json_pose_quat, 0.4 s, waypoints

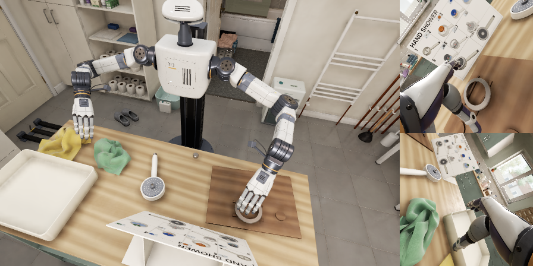R 540 -291 193, 40 -6 -91, 69 68 26, 96, tips 15 -12 123, 21 106 124, 4 106 125, -13 107 122, -28 104 102. L 604 445 105, 9 3 -100, -89 46 -6, 96, tips 14 35 108, 20 -129 107, 4 -129 109, -13 -126 107, -30 -115 93. Base. Camera 1016 312 845, -67 -15 -73, -25 97 4
{"right": {"position": [0.540, -0.291, 0.193], "rotation": [0.199, 0.396, 0.895, 0.056], "gripper": 0.096, "thumb": [0.015, -0.012, 0.123], "index": [0.021, 0.106, 0.124], "middle": [0.004, 0.106, 0.125], "ring": [-0.013, 0.107, 0.122], "little": [-0.028, 0.104, 0.102]}, "left": {"position": [0.604, 0.445, 0.105], "rotation": [0.046, -0.520, 0.853, -0.009], "gripper": 0.096, "thumb": [0.014, 0.035, 0.108], "index": [0.020, -0.129, 0.107], "middle": [0.004, -0.129, 0.109], "ring": [-0.013, -0.126, 0.107], "little": [-0.030, -0.115, 0.093]}, "base": [0.000, 0.000, 0.000]}

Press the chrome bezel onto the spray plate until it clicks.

{"left": {"position": [0.607, 0.446, 0.096], "rotation": [0.040, -0.520, 0.853, -0.007], "thumb": [0.015, 0.024, 0.116], "index": [0.021, -0.117, 0.117], "middle": [0.004, -0.118, 0.118], "ring": [-0.013, -0.119, 0.114], "little": [-0.028, -0.113, 0.095]}}
